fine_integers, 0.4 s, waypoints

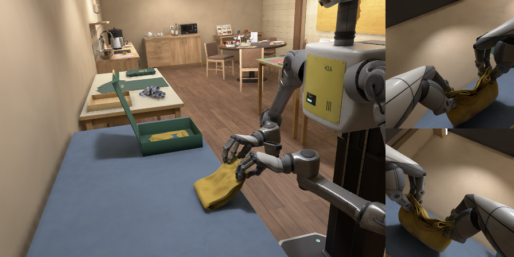R 455 -68 101, 72 25 -65, 64 11 76, 1, tips 16 38 135, 25 53 135, 6 56 137, -11 51 131. L 453 46 101, 72 -25 -65, -64 10 -76, 2, tips 16 -36 135, 26 -54 136, 5 -55 137, -11 -52 131. Base. Camera 791 929 649, -18 -91 -36, -97 22 -7
45510,-6782,10069,15631,19548,9756,73,1633,3753,13496,2518,5305,13539,584,5586,13725,-1122,5127,13129,45346,4615,10143,-15687,19479,-9800,211,1615,-3642,13497,2554,-5403,13566,504,-5544,13673,-1087,-5239,13140,0,0,0

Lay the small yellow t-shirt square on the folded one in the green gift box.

48252,-6734,13479,16778,20599,8753,0,2335,8565,10792,1698,2693,12045,495,3822,12700,-1122,5168,13165,48067,4698,13525,-16856,20457,-8830,0,2321,-8477,10789,1787,-2826,12152,540,-3980,12708,-1086,-5220,13090,44,-7,-1
